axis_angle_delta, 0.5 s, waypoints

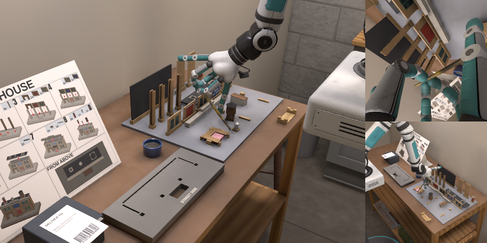R 567 -69 143, 65 26 -71, -19 97 17, 3, tips 0 -8 132, 100 -32 140, 6 8 133, -6 8 133, -100 -33 140. Base. Camera -16 952 690, 45 -74 -49, -84 -54 4

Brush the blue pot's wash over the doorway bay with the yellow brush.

position: 1.2 -0.1 -1.3; gripper: 0.0; thumb: 0.0 0.6 -0.5; index: 0.0 0.0 0.0; middle: -0.6 -0.5 -0.6; ring: 0.4 -0.5 -0.5; little: 0.0 0.0 0.0
base: 0.0 0.0 0.0
